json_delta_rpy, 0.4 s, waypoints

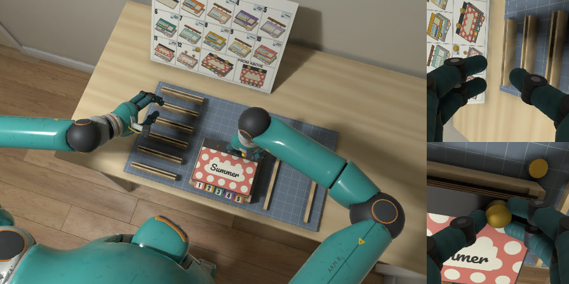R 442 -121 903, 0 0 -100, 25 -97 0, 16, tips 0 -18 146, 12 16 147, -12 13 146. L 467 147 976, 69 -33 -64, -69 -2 -73, 20, tips 0 19 146, 12 -18 147, -12 -18 147. Base. Camera 165 -121 1839, 29 10 -95, 31 -95 0

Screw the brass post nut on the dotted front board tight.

{"right": {"position": {"x": 3.4, "y": -1.4, "z": -0.3}, "rotation": {"roll": 0.0, "pitch": -0.4, "yaw": -52.2}, "grip": 0.01, "thumb": {"thumb_x": 0.0, "thumb_y": 10.0, "thumb_z": -3.7}, "index": {"index_x": 0.0, "index_y": -7.0, "index_z": -2.3}, "middle": {"middle_x": 0.0, "middle_y": -3.1, "middle_z": -0.7}}, "left": {"position": {"x": 0.5, "y": -0.2, "z": -0.2}, "rotation": {"roll": -0.1, "pitch": 0.0, "yaw": 0.0}, "thumb": {"thumb_x": 0.0, "thumb_y": 0.6, "thumb_z": 0.1}, "index": {"index_x": 0.0, "index_y": -0.1, "index_z": 0.0}, "middle": {"middle_x": 0.0, "middle_y": -0.1, "middle_z": 0.0}}, "base": {"forward": 0.0, "left": -0.2, "turn_left": 0.0}}
